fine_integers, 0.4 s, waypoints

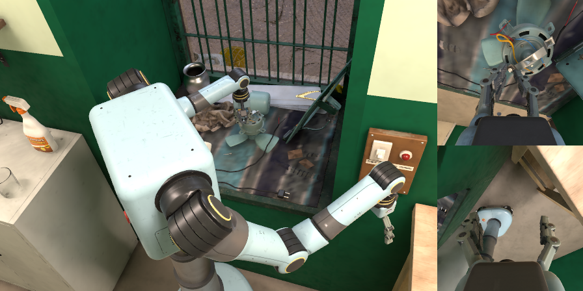R 516 -241 248, 0 0 -100, 0 -100 0, 104. L 443 457 136, 1 0 -100, 91 -41 1, 16. Camera -49 -677 1342, 21 65 -73, 90 -43 -12
51648,-24108,24815,31411,-1,6,10400,44328,45748,13551,26341,17078,115,1588

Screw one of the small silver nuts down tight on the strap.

51635,-24069,24824,31414,0,13,10400,44105,45839,13523,27620,14901,105,892
